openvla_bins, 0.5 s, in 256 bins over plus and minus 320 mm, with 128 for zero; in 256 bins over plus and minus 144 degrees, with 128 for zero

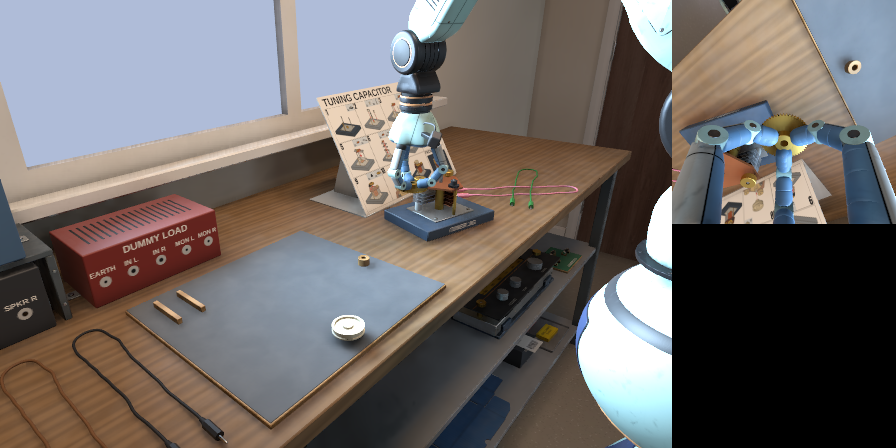R 151 -72 917, 3 92 40, -96 -9 27, 14, tips 0 -16 132, 14 8 132, -12 7 131. Base. Camera 1234, -3 -91 -40

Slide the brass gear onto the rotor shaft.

156 108 161 128 124 126 0 128 128 128 128 128 128 128 128 128 128 128 128
